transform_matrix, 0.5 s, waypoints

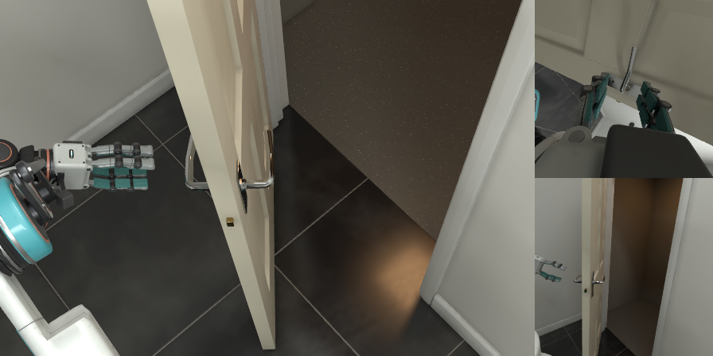R 601 184 1050, 22 -89 -39, 12 -37 92, 60. Camera -7 -197 2212, 45 10 -88, 8 -99 -8
matrix: 0.967 0.117 0.224 0.601 0.252 -0.369 -0.895 0.184 -0.022 0.922 -0.386 1.050; gripper: 0.060

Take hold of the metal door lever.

matrix: 0.965 0.111 0.238 0.628 0.262 -0.326 -0.908 0.187 -0.023 0.939 -0.344 1.048
